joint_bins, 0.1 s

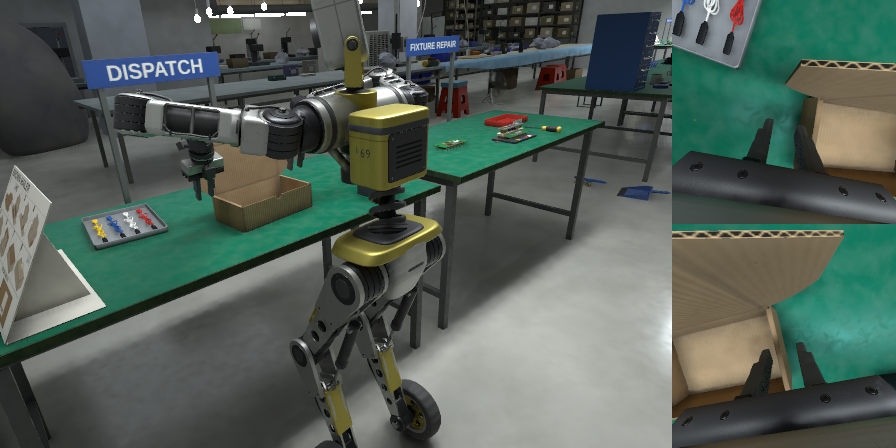R joints 98 38 -105 108 79 -73 70, 470 -127 133, 26 1 -96, 4 -100 0, 34. L joints 108 51 -120 111 81 -60 61, 473 218 120, 29 -5 -96, -3 -100 5, 30. Torso joints 383. Base. Camera -732 777 552, 68 -61 -40, -68 -73 -4

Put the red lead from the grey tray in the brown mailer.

129 139 127 131 126 129 122 78 124 135 127 113 136 136 99 69 128 128 128 128
